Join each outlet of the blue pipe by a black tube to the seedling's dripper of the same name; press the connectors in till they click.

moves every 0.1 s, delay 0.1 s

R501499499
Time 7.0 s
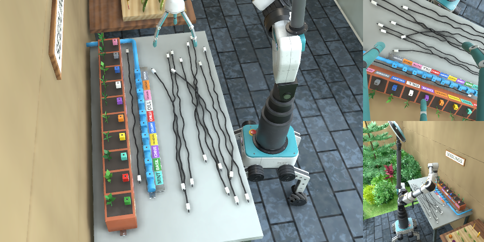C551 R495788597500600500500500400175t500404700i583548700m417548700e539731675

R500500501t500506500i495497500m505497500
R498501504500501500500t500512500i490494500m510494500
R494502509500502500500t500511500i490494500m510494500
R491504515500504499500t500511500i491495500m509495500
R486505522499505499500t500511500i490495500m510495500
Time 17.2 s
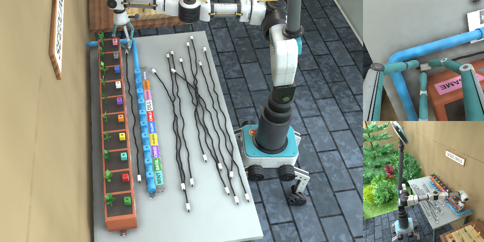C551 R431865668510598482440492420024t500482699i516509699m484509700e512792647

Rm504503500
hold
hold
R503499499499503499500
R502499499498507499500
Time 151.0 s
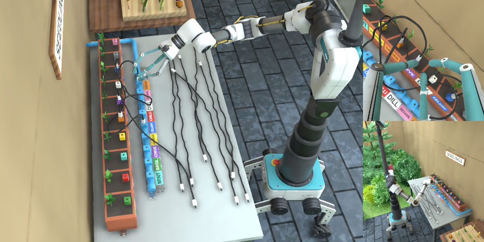C551 R457813568424554464453492588027t500480700i517510700m483510700e578815642

R514488505503500493500
hold
hold
hold
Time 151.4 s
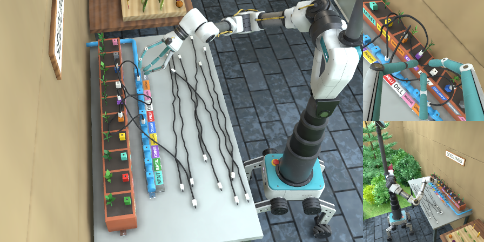C551 R462809570428561466452492587027t500480700i517510700m483510700e576808646

B500501500
B501508500
B502520500
B504534500
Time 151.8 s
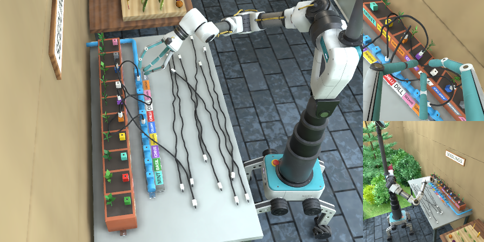C551 R462809569428561466452493587027t500480700i517510700m483510700e576808645

B505547500
B507556500
B507561499
B507561499
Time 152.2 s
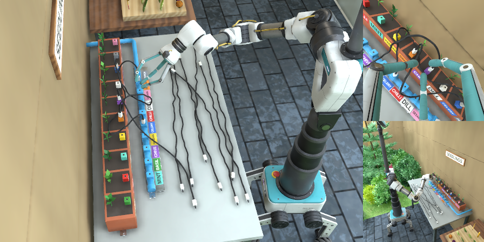C551 R459809547428561466452492587027t500480700i517510700m483510700e573808625

B506558500
B506551500
B505542500
B504530500
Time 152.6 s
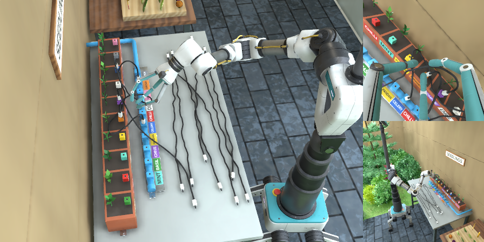C551 R457809522428561466452492587027t500480700i517510700m483510700e571808601

B502517500
hold
hold
hold
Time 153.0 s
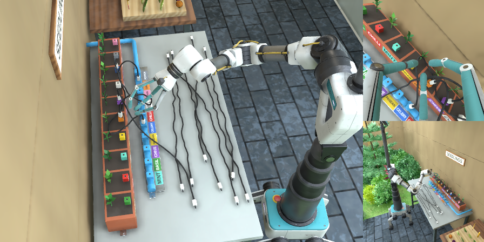C551 R456809516428561466452492587027t500480700i517510700m483510700e571808593

hold
hold
hold
B500499500
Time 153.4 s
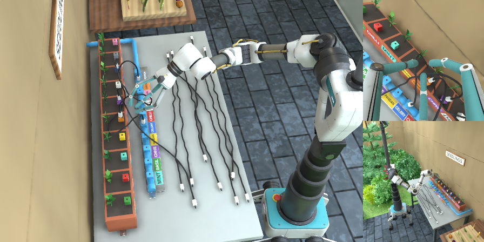C551 R456809518428561466452493587027t500480700i517510700m483510700e570808593

R499499496501499501500
R496499495501498503500
R492498492502497506500
R488497485504495509500
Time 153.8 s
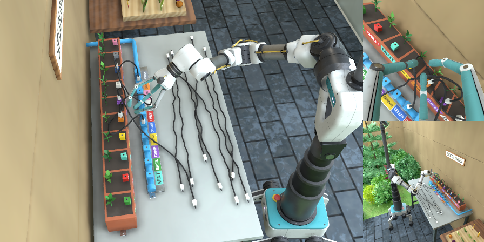C551 R455809517428560466451491587027t500480700i517510700m483510700e570808593

R485497480506493513500e497502494
R482496475507492516500e496501493
R481494470509490519500e496502491
R481493464511487522500e494503488
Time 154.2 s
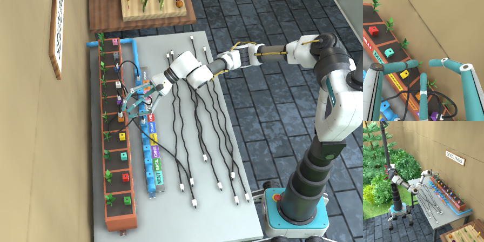C551 R449807510422550463447477581027t500480700i517510700m483510700e569809590

R482493457513485525500e494504486
R486494450516483528500e494505485
R492494443518480531500e493505484
R500494436519478533500e493505483
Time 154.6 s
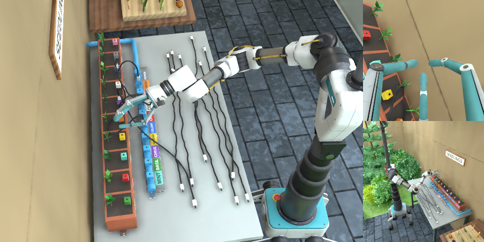C551 R442805497417535456444452567027t500480700i517510700m483510700e566810585

R508493433519477535500e494505483
R516491432518476536500e494504483
R523489435515475535500e495503484
R529488439512474534500e495502485
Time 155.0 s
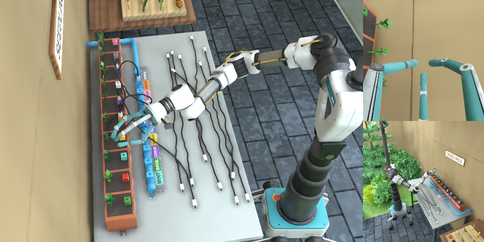C551 R445800470423510437460415534027t500480700i517510700m483510700e564811579

R536490444511473532500e495502485
R544498447512471530500e495502486
R552506448513469528500e495501485
R561515446515467527500e491497482
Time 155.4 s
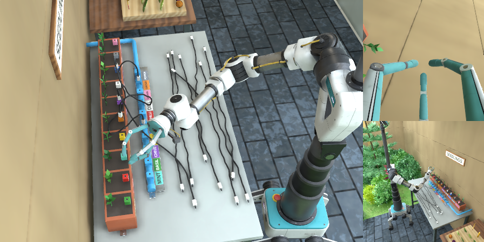C551 R459797449447495416489401512027t500480700i517510700m483510700e562812573

R575519439519463529500e486490477
R592520429524457534500e477478469
R605521425529452540500e469463461
R607528433533451544500e465451456
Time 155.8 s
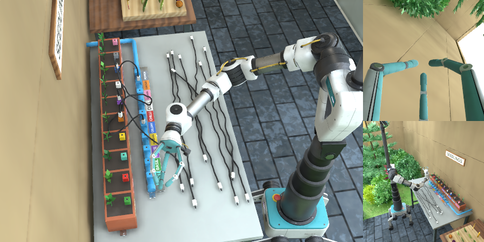C551 R490804425490506401527404492027t500480700i517510700m483510700e558810566

R597537452535453544500e466444455
R578545476536456542500e472443457
R557549497537460538500e477443457
R535548514537464535500e483445459
